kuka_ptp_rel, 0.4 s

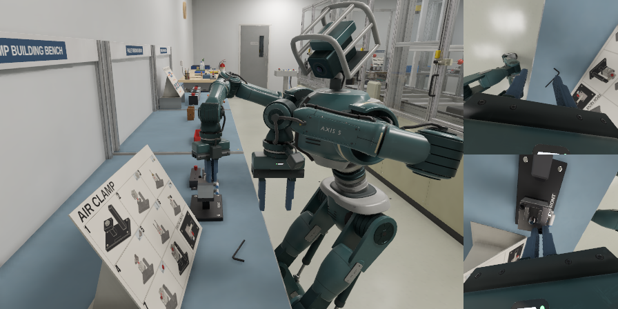R joints 110 6 -109 81 -67 77 146, 463 31 130, 0 1 -100, -97 -23 0, 8. L joints 118 76 -104 114 101 -99 -64, 382 358 181, 1 0 -100, 98 -21 1, 50. Torso joints 337. Base. Camera 661 1001 517, -25 -92 -30, -97 26 0

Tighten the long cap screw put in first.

R: PTP_REL {A1 0.97, A2 -0.21, A3 -1.23, A4 0.28, A5 1.15, A6 -1.04, A7 13.42}
R: GRIP(0.4)
L: PTP_REL {A1 0.03, A2 0.04, A3 0.02, A4 0.07, A5 0.01, A6 -0.03, A7 0.03}
